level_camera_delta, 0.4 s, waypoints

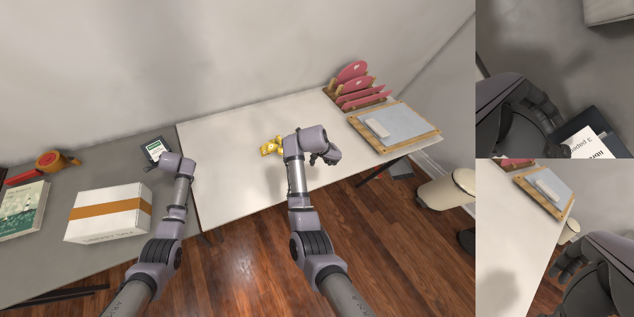R 336 620 375, 5 100 -7, 94 -2 33, 47, tips 15 16 124, 23 78 125, 5 78 125, -11 40 66, -27 38 59. L -358 726 443, -58 34 74, -20 -94 27, 23, tips 15 -28 125, 22 -66 126, 5 -66 126, -11 -40 66, -27 -37 60. Base. Head 0 58. Camera 807, 0 85 53, 100 0 0

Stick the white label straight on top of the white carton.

R500500500500500500501t500500500i500500500m500500500r500500500l500500500 L486503519500501500499t500500500i500500500m500500500r500500500l500500501 B500500500 E501500
